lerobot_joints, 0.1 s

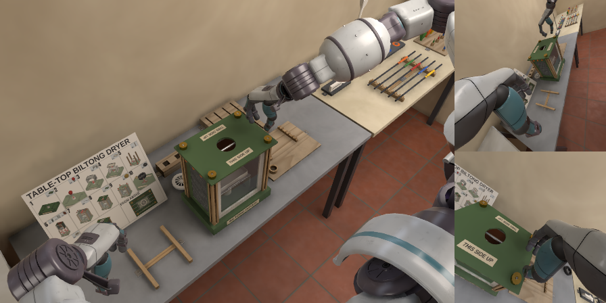R joints 116 44 -120 119 53 -61 88, 641 -115 335, 0 0 -100, 100 3 0, 37, tips 21 29 153, 34 86 154, 9 86 154. L joints 55 105 -50 114 122 -54 -41, 457 520 438, 0 0 -100, -70 71 0, 77, tips 21 -9 154, 30 -106 155, 6 -107 154. Torso joints 563. Base. Camera 11 572 1241, 50 -43 -75, -65 -76 0
{"right_j1.pos": 116.1, "right_j2.pos": 43.5, "right_j3.pos": -120.3, "right_j4.pos": 119.2, "right_j5.pos": 53.1, "right_j6.pos": -60.8, "right_j7.pos": 87.8, "right_grip.pos": 31, "right_thumb_x.pos": 20.6, "right_thumb_y.pos": 29.1, "right_thumb_z.pos": 152.7, "right_index_x.pos": 33.6, "right_index_y.pos": 86.2, "right_index_z.pos": 154.2, "right_middle_x.pos": 8.5, "right_middle_y.pos": 86.3, "right_middle_z.pos": 154.2, "left_j1.pos": 54.7, "left_j2.pos": 104.6, "left_j3.pos": -49.9, "left_j4.pos": 114.3, "left_j5.pos": 121.8, "left_j6.pos": -53.9, "left_j7.pos": -41.3, "left_grip.pos": 64, "left_thumb_x.pos": 21.2, "left_thumb_y.pos": -9.4, "left_thumb_z.pos": 153.5, "left_index_x.pos": 29.8, "left_index_y.pos": -106.1, "left_index_z.pos": 154.6, "left_middle_x.pos": 6.2, "left_middle_y.pos": -106.7, "left_middle_z.pos": 154.4, "t1.pos": 563.4, "forward.pos": 0.0, "left.pos": 0.0, "turn_left.pos": 0.0}

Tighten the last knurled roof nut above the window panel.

{"right_j1.pos": 116.1, "right_j2.pos": 44.0, "right_j3.pos": -120.5, "right_j4.pos": 124.2, "right_j5.pos": 51.3, "right_j6.pos": -65.4, "right_j7.pos": 93.4, "right_grip.pos": 31, "right_thumb_x.pos": 20.8, "right_thumb_y.pos": 29.2, "right_thumb_z.pos": 152.7, "right_index_x.pos": 33.5, "right_index_y.pos": 87.0, "right_index_z.pos": 154.3, "right_middle_x.pos": 8.5, "right_middle_y.pos": 86.3, "right_middle_z.pos": 154.2, "left_j1.pos": 54.8, "left_j2.pos": 104.6, "left_j3.pos": -49.8, "left_j4.pos": 114.3, "left_j5.pos": 121.7, "left_j6.pos": -54.0, "left_j7.pos": -41.2, "left_grip.pos": 64, "left_thumb_x.pos": 21.2, "left_thumb_y.pos": -8.9, "left_thumb_z.pos": 153.5, "left_index_x.pos": 29.8, "left_index_y.pos": -106.0, "left_index_z.pos": 154.6, "left_middle_x.pos": 6.2, "left_middle_y.pos": -107.1, "left_middle_z.pos": 154.5, "t1.pos": 563.3, "forward.pos": 0.0, "left.pos": 0.0, "turn_left.pos": 0.0}
